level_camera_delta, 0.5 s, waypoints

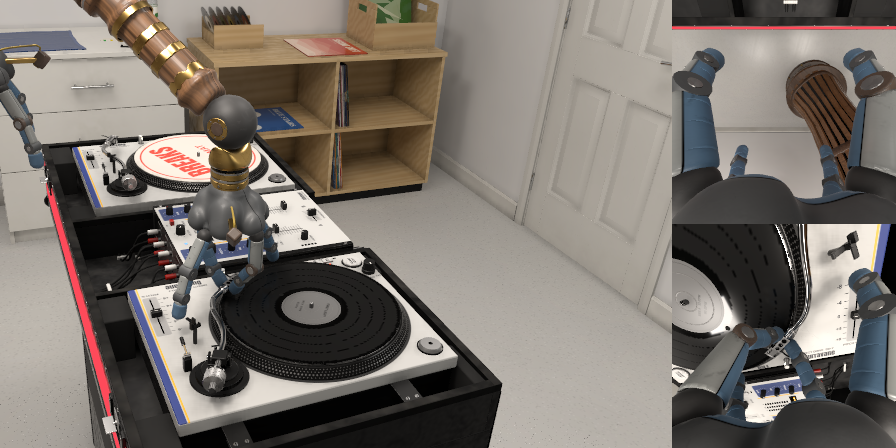R -132 662 1055, 0 100 0, -83 0 56, 8, tips 0 -14 179, 115 0 177, 0 14 179, -120 0 176. L -563 493 1162, 0 100 0, 94 0 -34, 195, tips 0 110 179, 110 0 179, 0 -110 179, -110 0 179. Camera 690, 3 46 89, 100 -8 0

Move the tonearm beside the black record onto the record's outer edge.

R500500500500500500515t500491500i515500493m500509500r489500494 L500500500500500500500
